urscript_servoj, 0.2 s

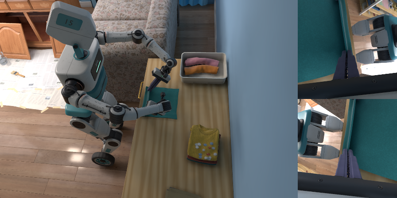R joints 85 22 -108 57 -44 93 -55, 433 -108 31, -60 35 -72, 77 0 -64, 3. L joints 85 16 -109 54 -42 92 -53, 432 72 30, -61 -34 -72, -76 1 65, 3. Torso joints 305. Base. Camera 760 -1084 1493, -17 58 -79, 98 14 -11
servoj([1.4752, 0.3853, -1.8884, 0.9874, -0.7701, 1.6157, -0.9518]) # right
rq_move(250) # right
servoj([1.4766, 0.2874, -1.9093, 0.9346, -0.7354, 1.6012, -0.9285]) # left
rq_move(249) # left
set_torso([0.305])
set_base([0.000, 0.000, 0.0000])

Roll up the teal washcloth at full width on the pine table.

servoj([1.4768, 0.3856, -1.8888, 0.9870, -0.7727, 1.6151, -0.9517]) # right
rq_move(255) # right
servoj([1.4761, 0.2853, -1.9093, 0.9289, -0.7360, 1.6045, -0.9304]) # left
rq_move(255) # left
